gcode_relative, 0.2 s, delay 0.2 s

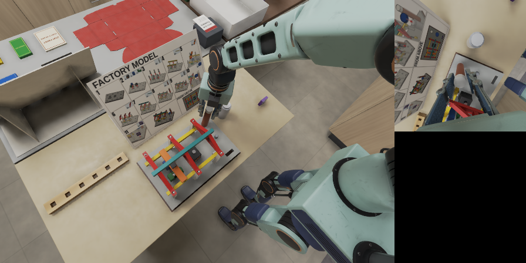R 481 113 130, 1 0 -100, -78 -62 -1, 34. Base. Camera 283 408 741, 24 -32 -92, -63 -77 10

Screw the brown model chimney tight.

G91 G1 X0.4 Y0.1 Z0.9 A-0.4 B0.3 C22.9 S33.9
